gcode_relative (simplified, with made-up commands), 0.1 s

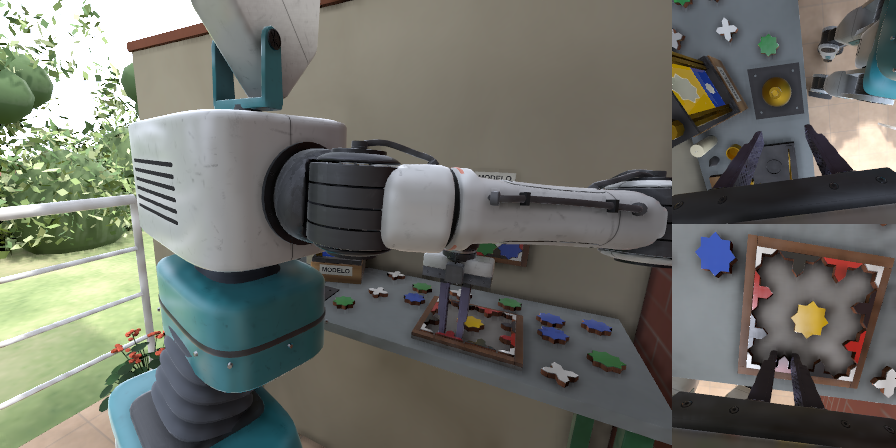R 426 -180 25, 0 0 -100, 29 -96 0, 23. L 298 267 190, 0 0 -100, -95 -30 0, 70. Base. Camera -179 -454 390, 67 71 -22, 73 -69 2

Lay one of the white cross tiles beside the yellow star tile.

T1 G91 G1 X0.6 Y1.9 Z7.0 A0.0 B0.0 C0.0 S28.3
